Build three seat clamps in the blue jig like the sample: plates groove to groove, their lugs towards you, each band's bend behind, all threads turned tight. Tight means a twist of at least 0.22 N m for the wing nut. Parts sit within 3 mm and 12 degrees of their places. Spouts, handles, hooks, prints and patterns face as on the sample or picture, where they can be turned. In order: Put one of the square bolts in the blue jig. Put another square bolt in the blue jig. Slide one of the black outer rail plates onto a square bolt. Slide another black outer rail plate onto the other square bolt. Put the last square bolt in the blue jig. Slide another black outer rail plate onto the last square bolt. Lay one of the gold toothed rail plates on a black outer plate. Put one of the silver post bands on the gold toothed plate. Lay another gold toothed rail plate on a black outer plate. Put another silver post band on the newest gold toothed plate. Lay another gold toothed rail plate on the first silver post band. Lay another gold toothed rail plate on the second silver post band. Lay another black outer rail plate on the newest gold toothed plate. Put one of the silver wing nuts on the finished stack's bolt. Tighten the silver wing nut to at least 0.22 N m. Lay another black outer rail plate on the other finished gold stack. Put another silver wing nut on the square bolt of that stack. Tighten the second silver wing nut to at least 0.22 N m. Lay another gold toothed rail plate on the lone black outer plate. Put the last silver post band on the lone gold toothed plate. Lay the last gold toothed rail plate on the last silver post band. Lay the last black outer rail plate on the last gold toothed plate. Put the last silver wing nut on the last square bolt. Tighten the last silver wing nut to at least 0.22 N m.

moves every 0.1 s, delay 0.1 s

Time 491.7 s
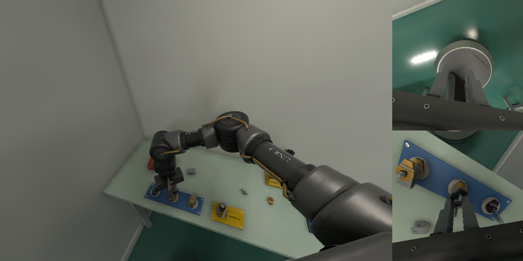C543 R472666328500600500409500458016e528576332 L430685248500600500574500567030e422636172

R501501500500500500500
R501501500500499500531
R500500500500496500500
R500500500500489500500
R500500500500470500500
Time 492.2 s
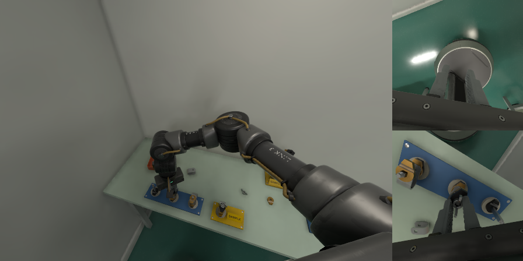C543 R473666328500600500410500456025e529576332 L430685248500600500574500567030e422636172

R500500500500452500500
R500500500501444500500e495484501
R500500500500443500500
R500499500500442500500
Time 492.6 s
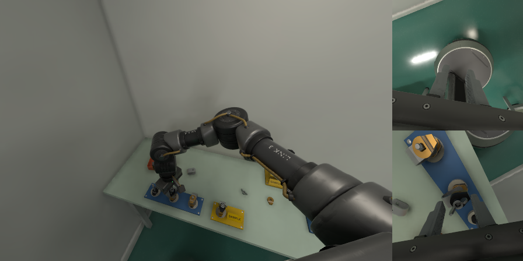C543 R473667328500600500452500412047e527572332 L430686248500600500574500567030e422636172

R500500500500442500500
R500500500500443500500e492481499
R500499500500444500500
R500499500500443500500
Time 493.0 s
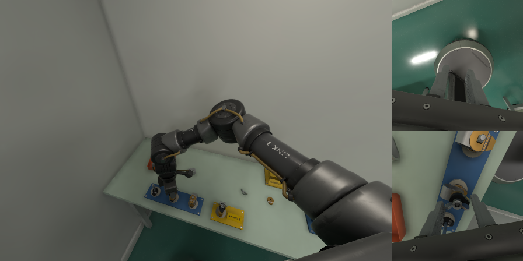C543 R472667328500600500537500407047e524565332 L430686248500600500574500567030e422636172

R500500500500442500500
R500500500500442500500e496495499
R501499500500443500500e501501501
R501500500500443500500e501503501
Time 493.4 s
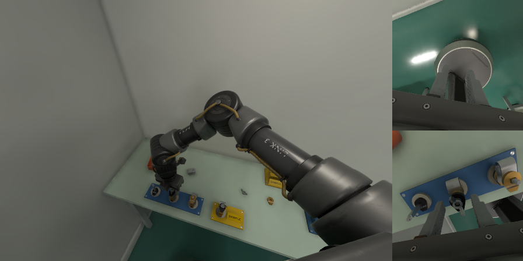C543 R472667328500600500595500469047e521560331 L430686248500600500574500567030e422636172

R500500500500444500500e501500500
R500500500500444500500e499499500
R500499500500442500500e499499500
R500499500500442500500e500499500
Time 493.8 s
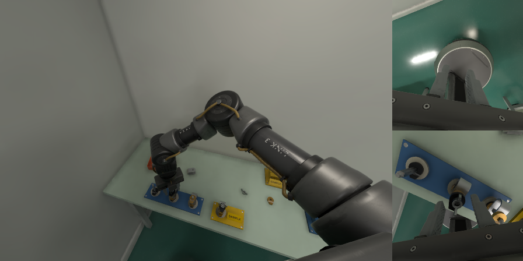C543 R472666328500600500586500552047e521560331 L430685248500600500574500567030e421636172

R500500500500443500500e501500500
R500501500500444500500e501501500
R500499500500443500500e500499500
R500499500500443500500e501498500
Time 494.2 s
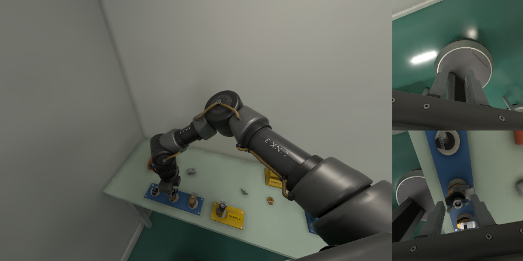C543 R472666328500600500515500599047e521560331 L430685248500600500574500567030e421636172

R500500500500442500500e500500500
R500500500500443500500e501503501
R500500500500442500500 Le502500500
R501500500500442500500e498498500
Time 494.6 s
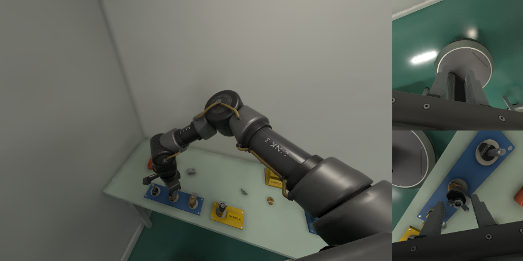C543 R472666328500600500435500576047e522560331 L430685248500600500574500567030e421636172

R500499500500448500460
R500501499500472500460
R500500500500499500460
R500501500500528500460
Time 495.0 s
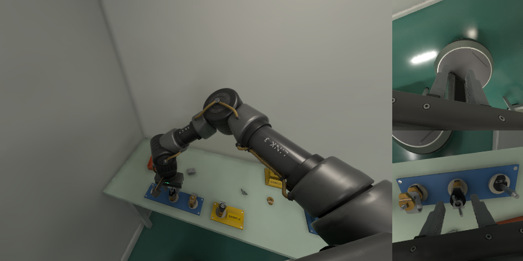C543 R472666328500600500401500516045e520558331 L430686248500600500574500567030e422636172

R500501501500549500470
R501500500500557500500
R501500500500558500500
R500501500500558500500
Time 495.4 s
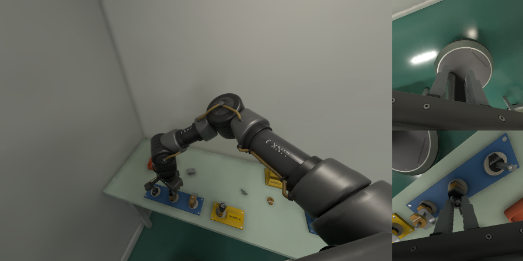C543 R472666328500600500437500577016e524565332 L430686248500600500574500567030e422636172

R500501500500559500500
R500500500500559500500
R500501500500559500500
R501501500500558500500e505508500
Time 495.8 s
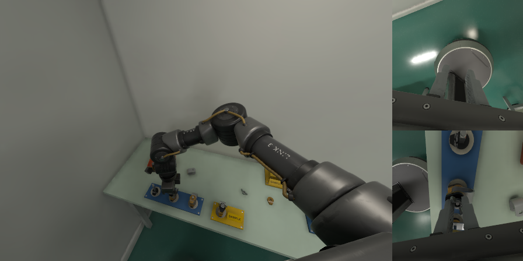C543 R472667328500600500509500600016e526571332 L430686248500600500574500567030e422636172

R501500499500558500500
R500500500500558500500e502501500
R500501500500559500500e498496500
R500501500500559500500e499499500
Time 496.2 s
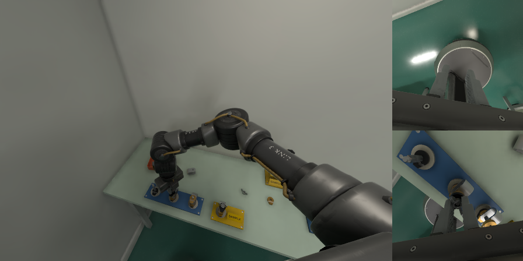C543 R473666328500600500583500556016e528574332 L430685248500600500574500567030e422636172

R500500499500559500500e499500500
R500500500500558500500e499503499
R500500500500558500500e498502499
R500500499500558500500e500499500
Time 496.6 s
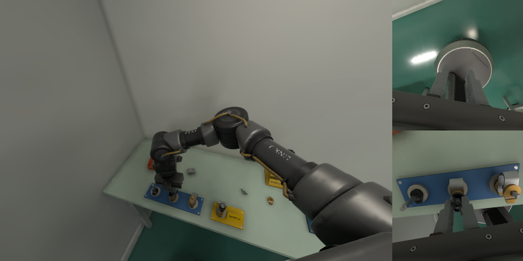C543 R472667328500600500596500471016e528574332 L430686248500600500574500567030e422636172

R500500499500558500500e500500500
R500500499500559500500e499499500
R500500500499559500500e500500500
R500500500499559500500e500501500
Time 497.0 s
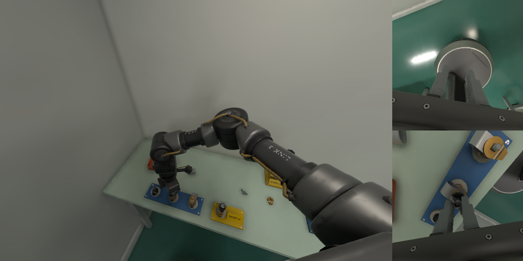C543 R472667328500600501538501408016e527573332 L430686248500600500574500567030e422636172

R500500500500558500500e500500500
R500500500500559500500e501502500
R500500500500558500500
R500500500500558500500e501505499
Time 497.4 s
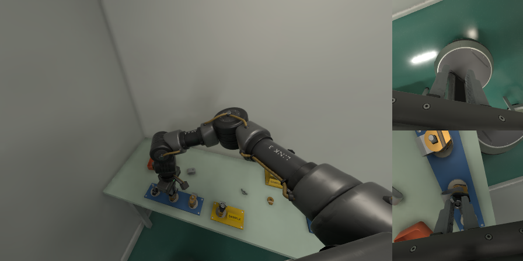C543 R472666328500600500452500412016e528574332 L430685248500600500574500567030e422636172

R500500500500554500500e502501500
R500500500500534500500
R500500500500513500500
hold
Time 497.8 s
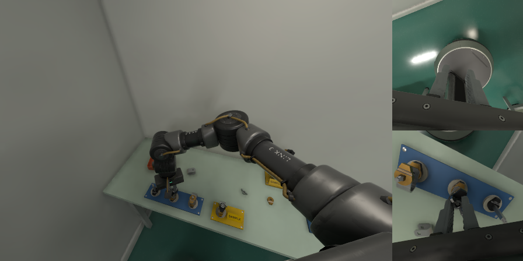C543 R472667328500600500406500466016e528576332 L430685248500600500574500567030e422636172

hold
R501500500500495500531
R501500500500488500500
R500500500500470500500
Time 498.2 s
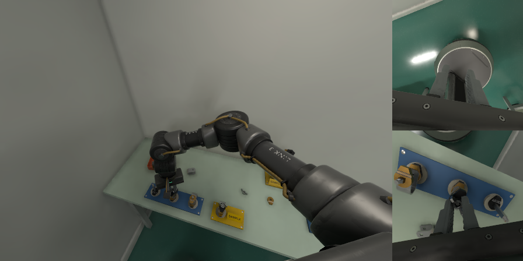C543 R472667328500600500406500466016e528576332 L430685248500600500574500567030e422636172

R500500500500452500500
R500500500500443500500e494483501
R500500500500442500500
R500500500500441500500
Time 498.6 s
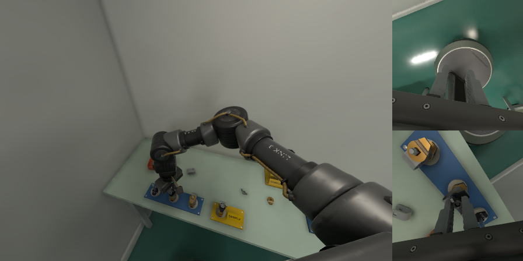C543 R472667328500600500444500417019e527571332 L430685248500600500574500567030e422636172

R500500500500441500500e493483499
R500500500500441500500
R500499500500441500500
R500499500500442500500
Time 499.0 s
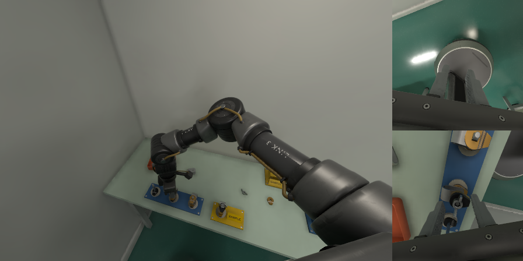C543 R472667328500600500530500405047e523565332 L430686248500600500574500567030e422636172

R500500500500442500500e496490498
R500500500500442500500e501499500
R501500500500442500500e503502501
R501500500500442500500
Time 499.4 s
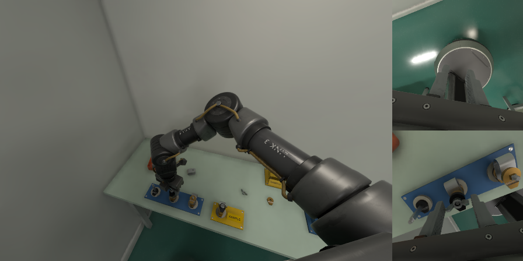C543 R472667328500600500593500463047e522561331 L430686248500600500574500567030e422636172

R500499500500441500500e499496499
R500500500500442500500e503504501
R500500500500441500500e501500500
R500500500500441500500e499499500
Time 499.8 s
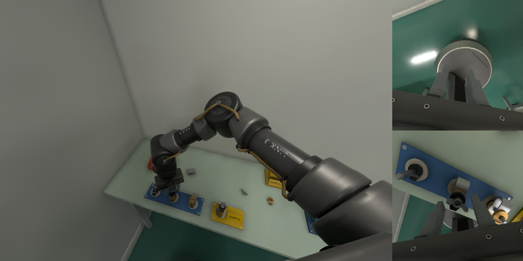C543 R473667328500600500588500548047e522561331 L430686248500600500574500567030e422636172

R500499500500442500500e500499500
R500500500500442500500e501499500
R500500500500442500500e501500500
R500500500500441500500e501503501
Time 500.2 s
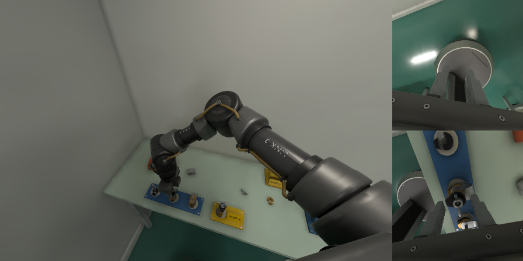C543 R473667328500600500518500598047e521560331 L430686248500600500574500567030e422636172

R500499500500442500500e502501501 Le502500500
R500500500500441500500e501499500
R500500500500441500500e498499500
R500500500500441500500
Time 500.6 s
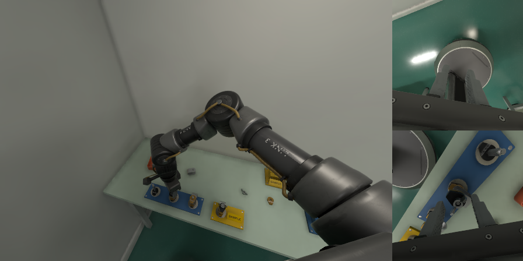C543 R473667328500600500435500576047e522560331 L430685248500600500574500567030e422636172

R500499500500447500460
R500500500500470500460
R500501500500498500460
R501501500499528500490
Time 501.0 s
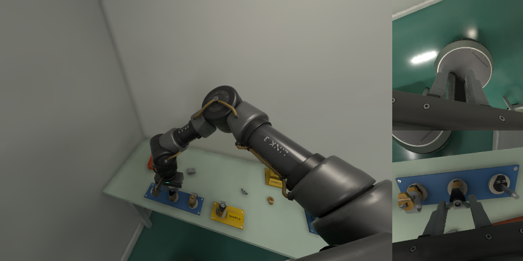C543 R472666328500600500401500515038e520556330 L430685248500600500574500567030e422636172

R501501500499549500490
R500501500500557500490
R501501499500559499500
R500501499500559500500
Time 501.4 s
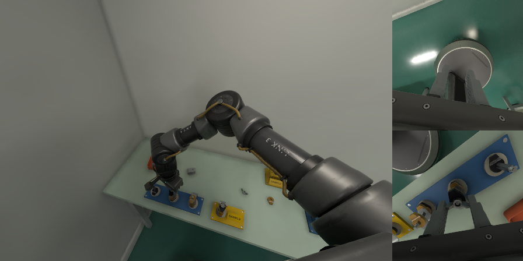C543 R472666328500600500427500569038e523561332 L430685248500600500574500567030e422636172

R500501499500559500500
R501501500499559500500
R501501500499559500500
R500501499500559500500
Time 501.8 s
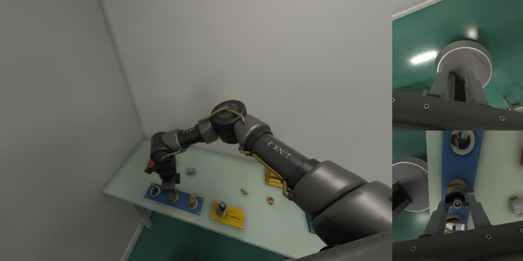C543 R472666328500600500507500600038e526569332 L430685248500600500574500567030e422636172

R500501499500558500500e503508499
R500501500500558500500e502503499
R500501500500559500500e500501499
R500501500500559500500e501499500
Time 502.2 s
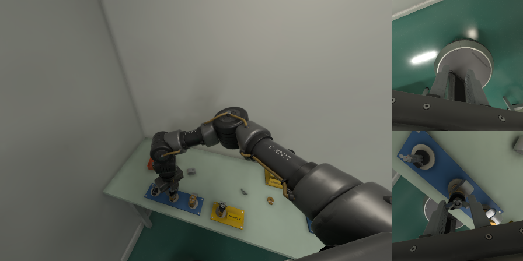C543 R472667328500600500582500557038e528573332 L430685248500600500574500567030e422636172

R500501500500559500500e500501500
R500501500500558500500e500500500
R500501500500558500500e501501500
R500501500500559500500e501500500
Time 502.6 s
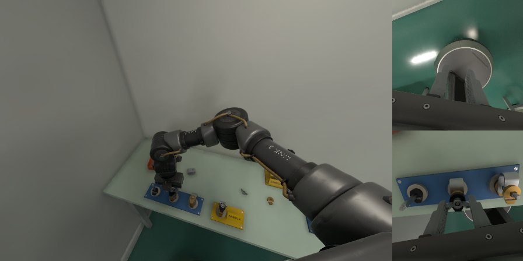C543 R472667328500600500596500472038e528573332 L430685248500600500574500567030e422636172

R500501500500559500500e500498500
R500501500500559500500e499503499
R500501500500559500500e501501500
R501501500500558500500e500501500
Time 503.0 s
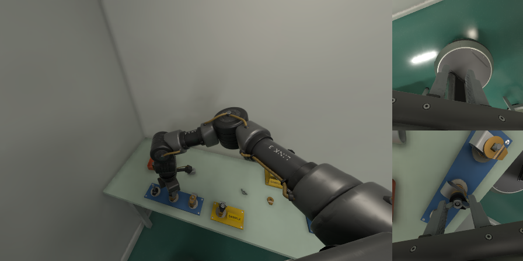C543 R472667328500600500538500408038e527574332 L430685248500600500574500567030e422636172

R500501500500557500500e501500500
R500501500500558500500e500498500
R500501500500559500500e499503499
R500501500500558500500
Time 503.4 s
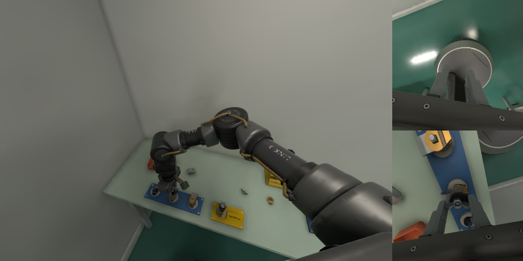C543 R472667328500600500453500412038e527573332 L430685248500600500574500567030e422636172

R501501500500554500500
R501501500500535500500
hold
hold
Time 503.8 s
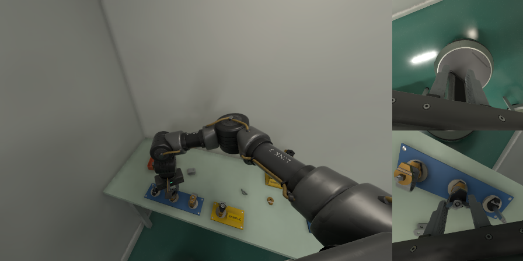C543 R472667328500600500406500466038e529578331 L430686248500600500574500567030e422636172

hold
R501501500500496500510e498496501
R501500500500489500500
R500501500500471500500
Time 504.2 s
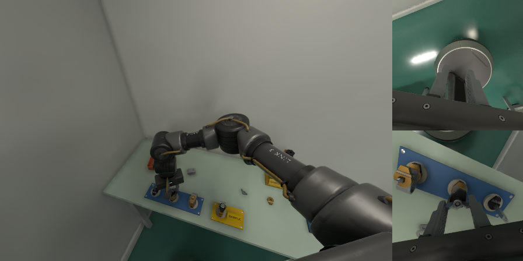C543 R472667328500600500406500466038e529577332 L430686248500600500574500567030e422636172

R500500500500454500500
R500500500500447499500
R500499500500445500500e493483501
R500500500500446500500
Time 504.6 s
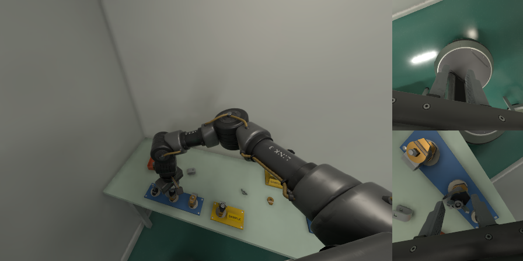C543 R472667328500600500451500413048e527571332 L430685248500600500574500567030e422636172

R500500500500446500500
R500500500500446500500
R500499500500445500500e493484499
R500499500500445500500
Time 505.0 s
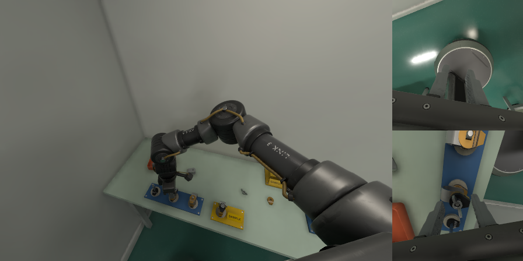C543 R472667328500600500521500402048e525567332 L430685248500600500574500567030e422636172

R500500500500446500500e491482497
R500500500500446500500e495489498
R500499500500445500500e500499500
R501500500500445500500
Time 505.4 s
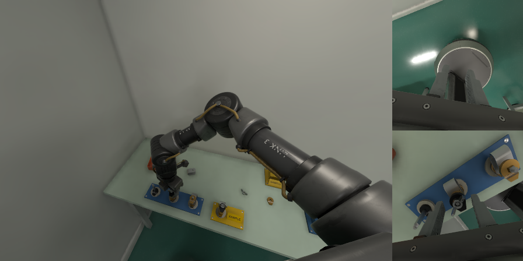C543 R472667328500600500586500449048e521561331 L430686248500600500574500567030e422636172

R501500501500445500500e500499500
R500500500500446500500e503504501
R500500499500445500500
R500500500500446500500e501500500
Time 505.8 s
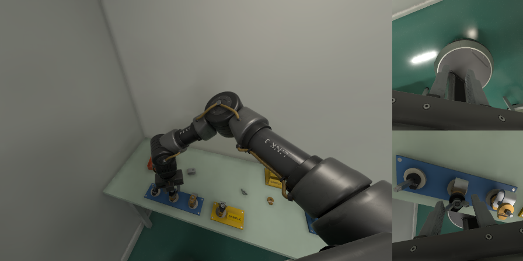C543 R472667328500600500596500530048e522561331 L430685248500600500574500567030e422636172

R500499500500446500500e502504501
R500500500500445500500
R500500500500445500500e499497499
R500500500500445500500e503504501
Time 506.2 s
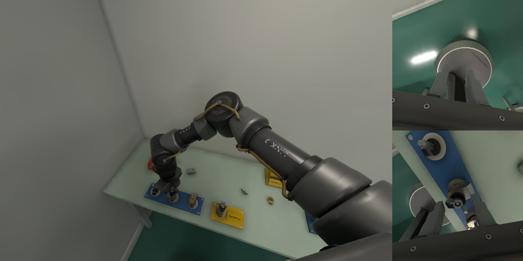C543 R472667328500600500543500590048e521560331 L430685248500600500574500567030e422636172

R500500500500446500500
R501500500500446500500e499498500
R500499500500450500460e503502501
R500500500500472500460
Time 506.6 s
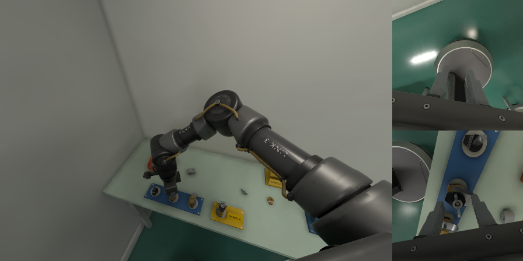C543 R473667328500600500463500593048e521560331 L430685248500600500574500567030e422636172

R500501500500499500460
R500500500500526500500
R500500500500546500468
R500500500500553500500
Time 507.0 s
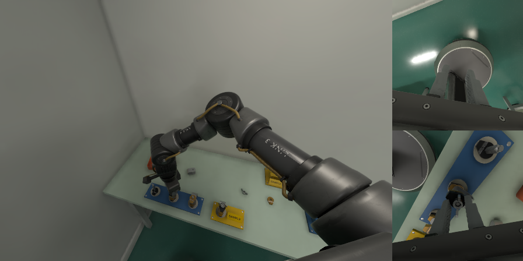C543 R472667328500600500456500590018e523562332 L430685248500600500574500567030e421636172

R500500500500554500500
R501500500500555500500
R501501500500555500500
R500501500500555500500
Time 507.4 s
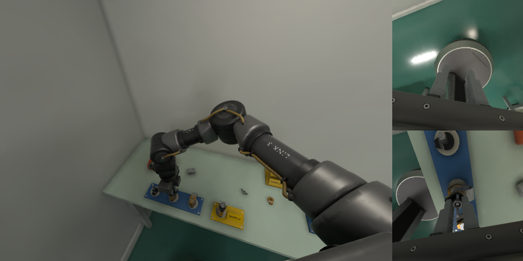C543 R473667328500600500536500593016e526569332 L430685248500600500574500567030e421636172

R500501500500554500500e505511499
R500501500500555500500e502505499
R500501500500554500500e500499500
R500501500501555500500e500500500
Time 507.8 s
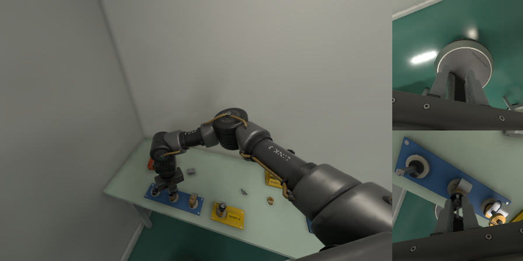C543 R472667328500600500593500536016e527574332 L430686248500600500574500567030e422636172

R500501500501554500500e500499500
R500501500500554500500
R500500499500555500500e501500500
R500500499500555500500e500499500
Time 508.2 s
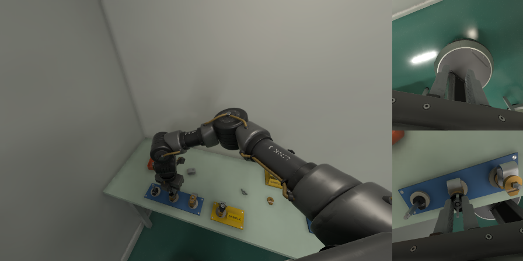C543 R472667328500600500589500455016e528575332 L430686248500600500574500567030e422636172

R500500500500555500500e500499500
R500501500500555500500e500499500
R500501500500555500500e501499500
R500500500500555500500e500499500
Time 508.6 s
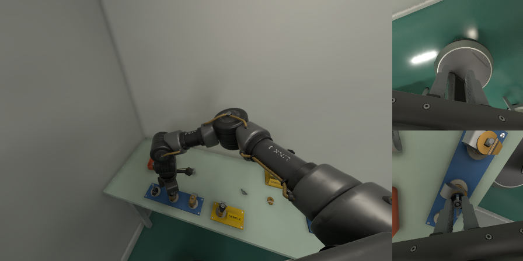C543 R472667328500600500527500404016e527574332 L430685248500600500574500567030e421636172

R500501500500554500500e502500500
R500501500500555500500e501499500
R500501500500554500500
R500501500500555500500
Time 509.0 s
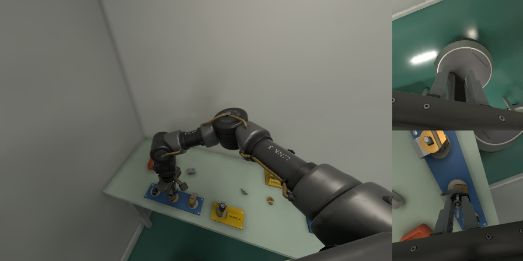C543 R472667328500600500447500415016e527573332 L430685248500600500574500567030e421636172

R501501500500551500500
R501501500500532500500
R501500500500511500500
hold
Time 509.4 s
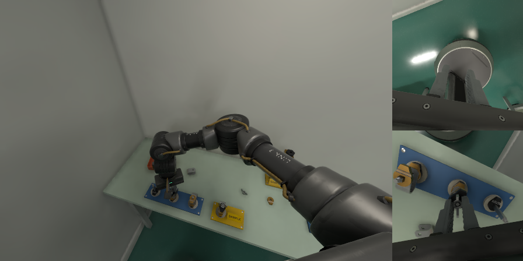C543 R472667328500600500405500468016e529579331 L430685248500600500574500567030e421636172

hold
hold
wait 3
R501500500500496500531e499496501
R501500500500489500500e499494501
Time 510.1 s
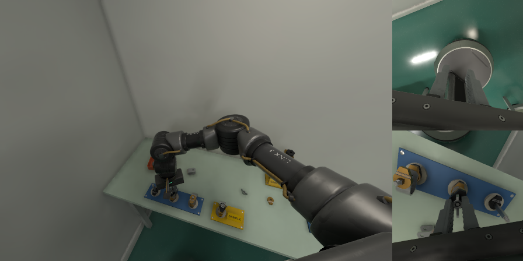C543 R473667328500600500405500469016e529579331 L430685248500600500574500567030e422636172

R501500500500470500500
R500500500500451500500
R500500500500443500500e495484502
R500500500500442500500
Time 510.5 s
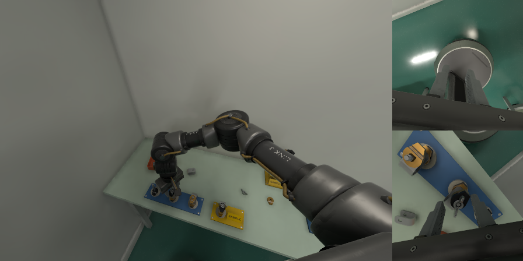C543 R473667328500600500435499424047e528576332 L430685248500600500574500567030e421636172

R500499500500442500500
R500499500500441500500
R500500500501441500500e492482499
R500500500501441500500
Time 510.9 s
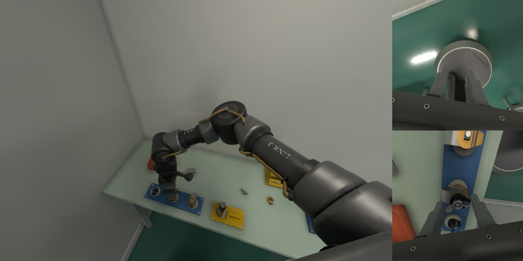C543 R473667328500600500519500402047e526568332 L430685248500600500574500567030e421636172

R500499500500441500500
R500499500500442500500
R500500500500441500500e494490498
R500500500500441500500e497496499
